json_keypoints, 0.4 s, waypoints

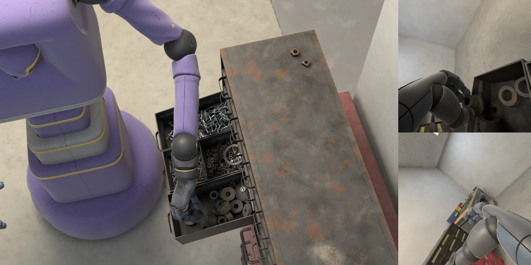R 497 -80 318, 4 99 9, 100 -4 -1, 83, tips 17 -11 104, 26 92 107, 7 92 107. L 526 378 73, 39 36 -85, -69 72 -1, 21, tips 15 -22 105, 26 -59 106, 7 -58 106. Camera 1098 398 1590, -47 3 -88, 19 98 -7
{"right": {"points": [491.5, -199.4, 306.2, 445.6, -77.8, 318.2, 548.0, -82.2, 316.9], "thumb": [16.7, -10.8, 104.2], "index": [26.3, 91.7, 106.6], "middle": [7.2, 91.7, 106.6]}, "left": {"points": [478.4, 335.0, 174.3, 511.3, 393.1, 72.4, 539.8, 363.4, 73.0], "thumb": [15.0, -21.7, 104.9], "index": [26.3, -58.5, 105.9], "middle": [7.2, -58.5, 105.9]}}

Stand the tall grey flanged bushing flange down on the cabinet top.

{"right": {"points": [491.6, -199.4, 306.1, 445.8, -77.8, 318.0, 548.3, -82.3, 316.8]}, "left": {"points": [477.1, 334.3, 190.8, 515.2, 386.8, 89.0, 533.4, 367.9, 89.4], "thumb": [18.3, -36.7, 101.2], "index": [26.3, -47.8, 102.3], "middle": [7.2, -53.0, 104.1]}}
